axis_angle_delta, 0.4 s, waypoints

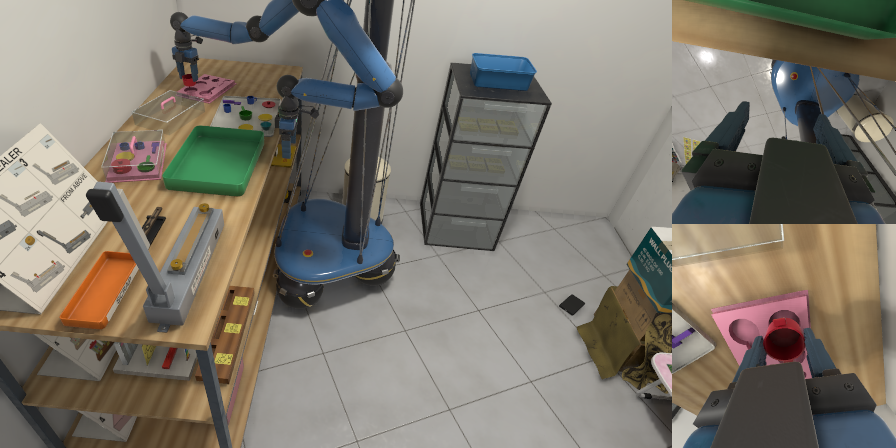R 666 -234 78, 0 0 -100, 97 -26 0, 55. L 150 215 51, 0 0 -100, 0 -100 0, 94. Base. Camera -105 1597 890, 4 -76 -65, -99 -10 6

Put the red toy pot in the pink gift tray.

right position: 0.0 -0.1 -2.7; gripper: 5.0
left position: 0.0 0.0 0.0
base: 0.0 0.0 0.0
